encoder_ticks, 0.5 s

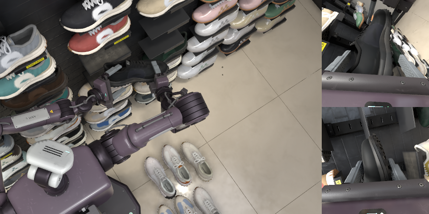R joints 20 125 -104 126 65 -9 5, 320 -559 1025, 92 -26 -28, -24 18 -95, 57. L joints 91 -18 -114 84 4 -22 -143, 351 -414 1041, 20 -94 -29, -48 16 -86, 110. Torso joints 745. Camera -246 -98 2689, 23 -22 -95, -55 -83 6
2278,3469,864,3483,2792,1945,2106,57,3081,1844,755,3000,2099,1798,416,110,745

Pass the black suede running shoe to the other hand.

2279,3469,863,3482,2794,1947,2109,47,3081,1844,754,3001,2098,1798,416,105,745
